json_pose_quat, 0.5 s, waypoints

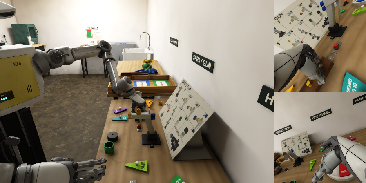R 616 -60 200, -8 84 -53, 97 18 13, 104, tips 9 -10 133, 25 112 135, 7 113 135, -11 113 131. L 498 497 28, 0 0 -100, -100 -5 0, 16, tips 16 -27 122, 18 -73 123, 7 -47 81, -11 -43 71. Base. Camera 938 -295 596, -45 80 -40, 87 49 -1
{"right": {"position": [0.616, -0.060, 0.200], "rotation": [0.331, -0.535, -0.693, -0.352], "gripper": 0.104, "thumb": [0.009, -0.010, 0.133], "index": [0.025, 0.112, 0.135], "middle": [0.007, 0.113, 0.135], "ring": [-0.011, 0.113, 0.131]}, "left": {"position": [0.498, 0.497, 0.028], "rotation": [0.002, -0.724, 0.690, -0.001], "gripper": 0.016, "thumb": [0.016, -0.027, 0.122], "index": [0.018, -0.073, 0.123], "middle": [0.007, -0.047, 0.081], "ring": [-0.011, -0.043, 0.071]}, "base": [0.000, 0.000, 0.000]}

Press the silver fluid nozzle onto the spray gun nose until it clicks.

{"right": {"position": [0.616, -0.060, 0.199]}, "left": {"rotation": [0.001, -0.723, 0.690, 0.000], "gripper": 0.006, "thumb": [0.017, -0.036, 0.122], "index": [0.019, -0.066, 0.124], "middle": [0.006, -0.046, 0.080]}}
